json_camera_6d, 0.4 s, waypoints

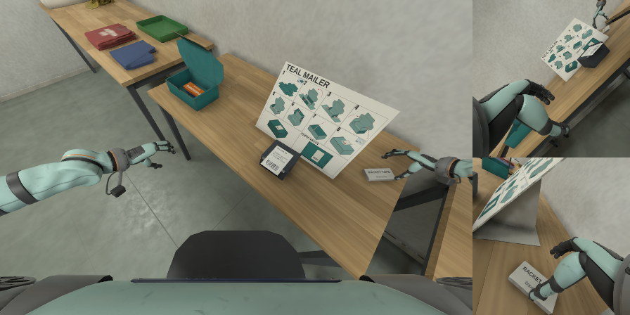R 584 35 591, -27 45 85, -10 -89 44, 74, tips 13 -4 105, 18 83 105, 4 83 105. L -236 3 525, 28 25 93, -65 76 -1, 51, tips 13 -7 105, 18 -71 106, 4 -71 105. Base. Head 0 52. Camera 596, 0 -53 -84
{"right": {"position": [0.584, 0.035, 0.591], "rotation": [-0.958, -0.034, -0.286, -0.100, -0.892, 0.441], "gripper": 0.074, "thumb": [0.013, -0.004, 0.105], "index": [0.018, 0.083, 0.105], "middle": [0.004, 0.083, 0.105]}, "left": {"position": [-0.236, 0.003, 0.525], "rotation": [0.705, 0.601, -0.377, -0.651, 0.759, -0.006], "gripper": 0.051, "thumb": [0.013, -0.007, 0.105], "index": [0.018, -0.071, 0.106], "middle": [0.004, -0.071, 0.105]}, "base": [0.000, 0.000, 0.000], "head": [-0.001, 0.902]}

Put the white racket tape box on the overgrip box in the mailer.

{"right": {"position": [0.593, 0.067, 0.645], "rotation": [-0.966, -0.104, -0.235, -0.040, -0.842, 0.537], "gripper": 0.074, "thumb": [0.013, -0.004, 0.105], "index": [0.018, 0.083, 0.106], "middle": [0.004, 0.083, 0.105]}, "left": {"position": [-0.236, 0.003, 0.525], "rotation": [0.704, 0.601, -0.378, -0.650, 0.760, -0.004], "gripper": 0.051, "thumb": [0.013, -0.007, 0.105], "index": [0.018, -0.071, 0.106], "middle": [0.004, -0.071, 0.105]}, "base": [0.000, 0.000, 0.000], "head": [-0.001, 0.902]}
